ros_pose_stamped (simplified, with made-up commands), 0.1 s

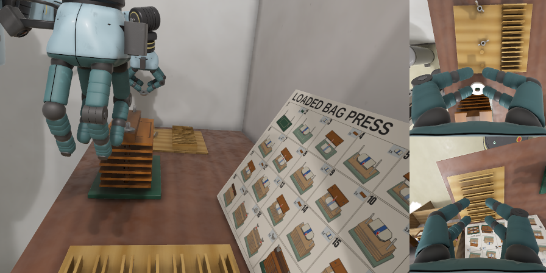R 429 -316 230, 0 0 -100, 9 100 0, 25, tips 19 -21 130, 19 21 131, -19 21 131, -19 -21 131. L 410 345 190, 1 30 -95, 100 -1 0, 12, tips 19 14 109, 19 -14 109, -19 -16 111, -19 16 111. Base. Camera 517 -639 333, 10 96 -27, 99 -7 10
right_pose: {position: {x: 0.4293, y: -0.3160, z: 0.2301}, orientation: {x: 0.044, y: 0.999, z: -0.002, w: 0.000}}
right_gripper: {position: 0.0254}
right_thumb: {thumb_x: 0.0187, thumb_y: -0.0209, thumb_z: 0.1305}
right_index: {index_x: 0.0186, index_y: 0.0207, index_z: 0.1310}
right_middle: {middle_x: -0.0186, middle_y: 0.0209, middle_z: 0.1307}
right_ring: {ring_x: -0.0186, ring_y: -0.0208, ring_z: 0.1307}
left_pose: {position: {x: 0.4103, y: 0.3451, z: 0.1904}, orientation: {x: -0.701, y: -0.697, z: -0.110, w: 0.106}}
left_gripper: {position: 0.0118}
left_thumb: {thumb_x: 0.0186, thumb_y: 0.0139, thumb_z: 0.1091}
left_index: {index_x: 0.0186, index_y: -0.0141, index_z: 0.1088}
left_middle: {middle_x: -0.0186, middle_y: -0.0159, middle_z: 0.1106}
left_ring: {ring_x: -0.0186, ring_y: 0.0160, ring_z: 0.1109}
base: {forward: 0.0000, left: 0.0000, turn_left: 0.000}

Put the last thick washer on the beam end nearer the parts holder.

right_pose: {position: {x: 0.4292, y: -0.3161, z: 0.2300}, orientation: {x: 0.044, y: 0.999, z: -0.002, w: 0.000}}
right_gripper: {position: 0.0257}
right_index: {index_x: 0.0186, index_y: 0.0204, index_z: 0.1309}
right_middle: {middle_x: -0.0186, middle_y: 0.0212, middle_z: 0.1309}
left_pose: {position: {x: 0.4013, y: 0.2821, z: 0.1863}, orientation: {x: -0.701, y: -0.697, z: -0.105, w: 0.105}}
left_gripper: {position: 0.0119}
left_thumb: {thumb_x: 0.0186, thumb_y: 0.0138, thumb_z: 0.1093}
left_index: {index_x: 0.0186, index_y: -0.0141, index_z: 0.1087}
left_middle: {middle_x: -0.0186, middle_y: -0.0079, middle_z: 0.1048}
left_ring: {ring_x: -0.0186, ring_y: 0.0080, ring_z: 0.1049}
